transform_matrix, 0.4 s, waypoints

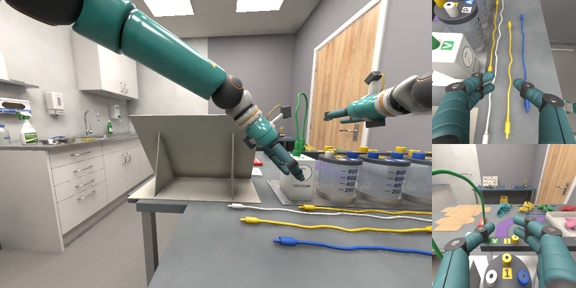R 743 -233 257, 97 17 -17, 18 -98 5, 31, tips 0 -24 145, 12 23 147, -12 24 146. L 563 -73 131, 13 -65 -75, -99 -16 -2, 32, tips 0 25 145, 12 -24 147, -12 -24 146. Base. Camera 198 22 240, 96 24 -14, 24 -97 0
right matrix: 0.157 0.178 0.971 0.743 0.076 -0.983 0.168 -0.233 0.985 0.047 -0.168 0.257; gripper: 0.031; thumb: 0.000 -0.024 0.145; index: 0.012 0.023 0.147; middle: -0.012 0.024 0.146
left matrix: 0.108 -0.986 0.126 0.563 -0.742 -0.164 -0.650 -0.073 0.661 -0.023 -0.750 0.131; gripper: 0.032; thumb: 0.000 0.025 0.145; index: 0.012 -0.024 0.147; middle: -0.012 -0.024 0.146
base: 0.000 0.000 0.000

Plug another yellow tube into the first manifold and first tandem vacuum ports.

right matrix: 0.157 0.178 0.971 0.742 0.075 -0.983 0.168 -0.234 0.985 0.047 -0.168 0.256; gripper: 0.030
left matrix: 0.117 -0.993 -0.019 0.540 -0.958 -0.108 -0.267 -0.012 0.263 0.050 -0.964 0.105; thumb: 0.000 0.025 0.146; middle: -0.012 -0.025 0.147
